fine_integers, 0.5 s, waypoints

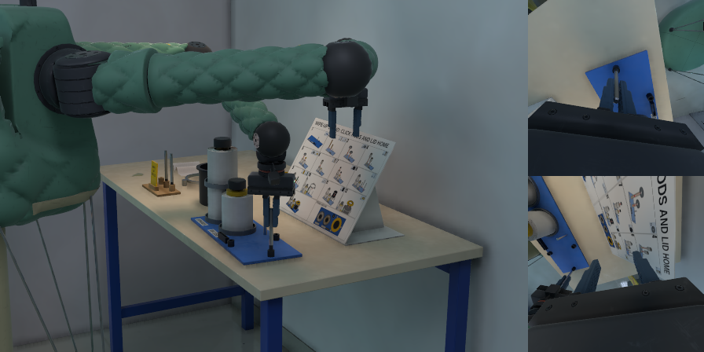R 802 -300 282, 0 0 -100, 95 -32 0, 58. L 512 -345 100, 0 0 -100, -66 75 0, 9. Base. Camera -720 -1828 697, 61 75 -24, 78 -63 0
80182,-30039,28152,25525,18311,-1,5822,51164,-34466,9999,-11049,29371,51,897,0,0,0

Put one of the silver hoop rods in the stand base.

80131,-29950,28189,25519,18295,-39,5822,51038,-34621,10399,-10961,29405,23,2597,4,-8,-6
